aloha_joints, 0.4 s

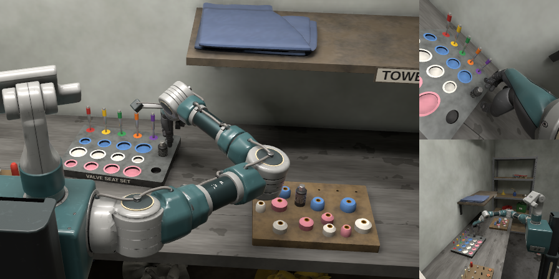R joints 81 50 -75 98 61 -67 40, 632 -160 92, 4 1 -100, 98 18 4, 34, tips 15 22 125, 24 72 126, 7 71 126, -10 41 64, -22 40 58. Torso joints 592. Base. Camera -797 -335 1058, 83 3 -56, 5 -100 2
[1.409, 0.871, -1.314, 1.717, 1.058, -1.168, 0.704, 0.35, 0.015, 0.022, 0.125, 0.024, 0.072, 0.126, 0.007, 0.071, 0.126, -0.010, 0.041, 0.064, -0.022, 0.040, 0.058, 0.592, 0.000, 0.000, 0.000]

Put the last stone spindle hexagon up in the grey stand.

[1.413, 1.119, -1.290, 1.860, 1.099, -1.184, 0.720, 0.36, 0.015, 0.022, 0.125, 0.024, 0.072, 0.126, 0.007, 0.072, 0.126, -0.010, 0.040, 0.066, -0.021, 0.039, 0.059, 0.592, 0.000, 0.000, 0.000]
